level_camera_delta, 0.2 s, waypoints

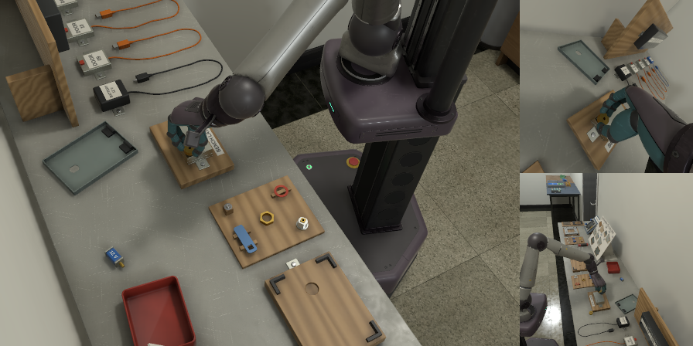R -89 952 762, 1 100 0, -82 1 58, 17, tips 16 30 124, 23 61 124, 6 62 125, -10 41 57, -21 40 52. Base. Camera 1013, 4 80 59, 100 -6 0

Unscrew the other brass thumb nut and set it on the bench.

R501501501500436501485t498512496i499497499m500495497r500500500l500501499 B500500500
